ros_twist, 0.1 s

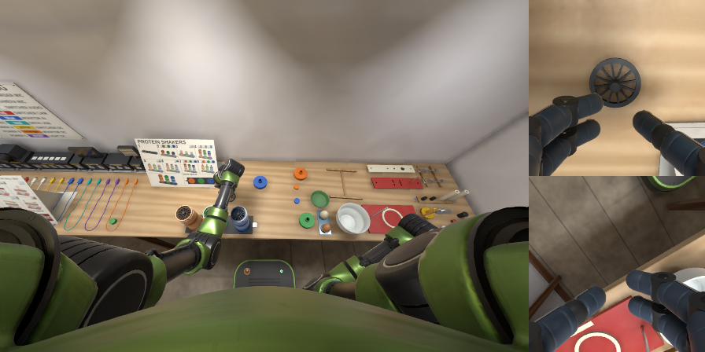R 193 -519 210, 1 0 -100, 48 88 1, 16, tips 0 -17 145, 12 16 147, -12 16 147. L 525 204 94, 0 0 -100, 13 99 0, 24, tips 0 21 145, 12 -19 147, -12 -20 147. Base. Camera 100 -1 968, 50 0 -86, 0 -100 0

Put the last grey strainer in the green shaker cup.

right_twist: {linear: {x: 0.000, y: 0.000, z: 0.000}, angular: {x: 0.00, y: 0.00, z: 0.00}}
right_gripper: {position: 0.016}
right_thumb: {thumb_x: 0.000, thumb_y: 0.000, thumb_z: 0.000}
right_index: {index_x: 0.000, index_y: 0.000, index_z: 0.000}
right_middle: {middle_x: 0.000, middle_y: 0.000, middle_z: 0.000}
left_twist: {linear: {x: -0.004, y: 0.002, z: -0.059}, angular: {x: 0.00, y: 0.00, z: 0.00}}
left_gripper: {position: 0.024}
left_thumb: {thumb_x: 0.000, thumb_y: 0.000, thumb_z: 0.000}
left_index: {index_x: 0.000, index_y: 0.000, index_z: 0.000}
left_middle: {middle_x: 0.000, middle_y: 0.000, middle_z: 0.000}
cmd_vel: {linear: {x: 0.000, y: 0.000}, angular: {z: 0.00}}
